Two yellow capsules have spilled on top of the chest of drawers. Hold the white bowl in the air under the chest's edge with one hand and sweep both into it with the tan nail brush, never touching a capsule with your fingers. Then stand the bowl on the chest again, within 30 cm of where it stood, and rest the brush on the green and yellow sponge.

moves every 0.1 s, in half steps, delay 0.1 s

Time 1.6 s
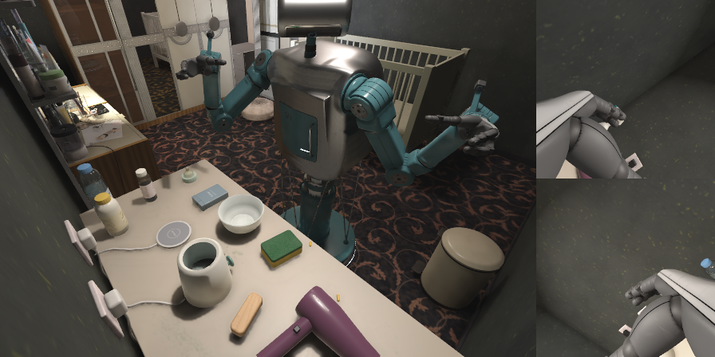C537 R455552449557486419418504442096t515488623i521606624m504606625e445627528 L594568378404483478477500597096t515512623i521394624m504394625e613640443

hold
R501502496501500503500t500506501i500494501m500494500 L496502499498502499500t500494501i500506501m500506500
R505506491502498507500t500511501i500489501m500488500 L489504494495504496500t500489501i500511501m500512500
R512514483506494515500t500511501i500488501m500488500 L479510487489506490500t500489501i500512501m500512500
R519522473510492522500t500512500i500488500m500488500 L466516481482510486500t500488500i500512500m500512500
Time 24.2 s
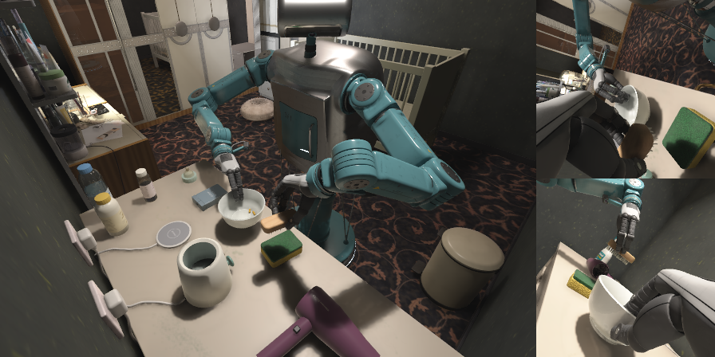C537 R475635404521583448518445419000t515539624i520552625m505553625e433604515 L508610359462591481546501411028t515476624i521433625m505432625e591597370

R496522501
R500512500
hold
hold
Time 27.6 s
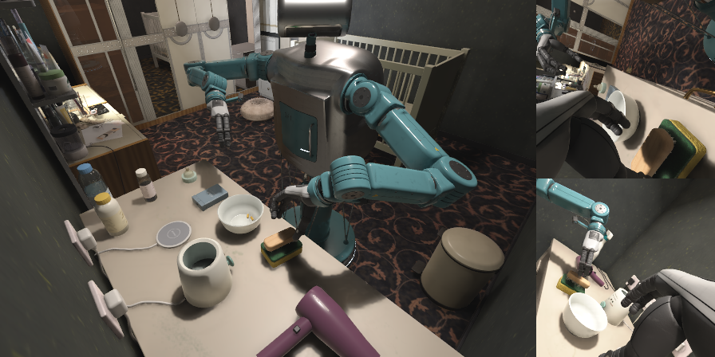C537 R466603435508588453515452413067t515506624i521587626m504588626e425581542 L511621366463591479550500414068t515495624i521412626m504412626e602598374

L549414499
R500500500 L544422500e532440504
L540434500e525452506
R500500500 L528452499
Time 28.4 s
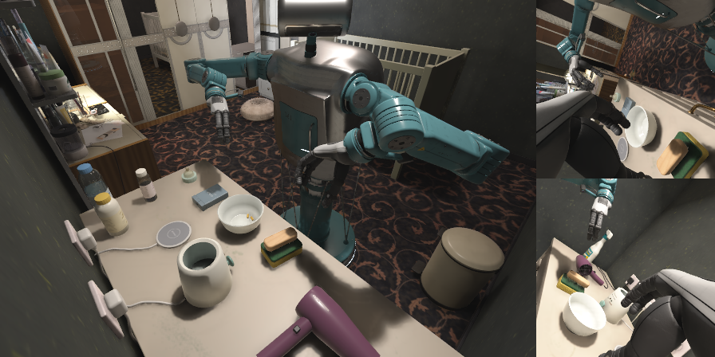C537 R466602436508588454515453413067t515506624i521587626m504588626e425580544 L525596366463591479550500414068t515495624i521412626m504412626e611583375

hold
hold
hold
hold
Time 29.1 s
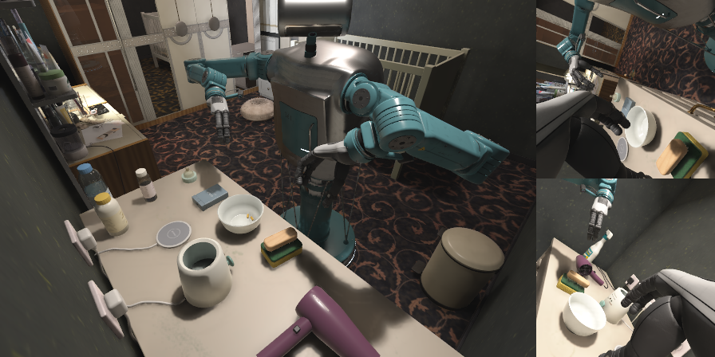C537 R466602436508588454515453413067t515506624i521587626m504588626e425580544 L525596366463591479550500414068t515495624i521412626m504412626e611583375

done
